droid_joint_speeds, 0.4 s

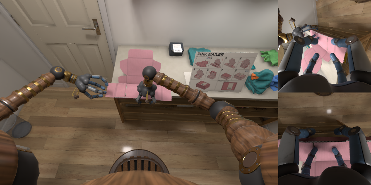R joints 39 44 -92 102 45 -95 20, 580 -50 841, 0 3 -100, 76 65 2, 90, tips 0 -54 179, 55 0 179, 0 55 179, -53 0 177. L joints 75 63 -106 93 119 -65 -46, 584 249 940, -5 -82 -57, -65 46 -60, 66, tips 0 43 179, 43 0 179, 0 -43 179, -43 0 179. Torso joints 448. Base. Head 0 58. Camera 105 2 1678, 53 0 -85, 0 -100 0

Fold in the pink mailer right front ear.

[-0.24, 0.07, 0.29, -0.39, 0.47, -0.17, -0.19, 0.54, 0.000, 0.000, 0.000, 0.000, 0.000, 0.000, 0.000, 0.000, 0.000, -0.003, -0.001, 0.002, -0.04, -0.08, -0.06, 0.00, -0.10, 0.09, 0.04, 0.66, 0.000, 0.000, 0.000, 0.000, 0.000, 0.000, 0.000, 0.000, 0.000, 0.000, 0.000, 0.000, -0.001, 0.000, 0.000, 0.000, 0.00, 0.00]
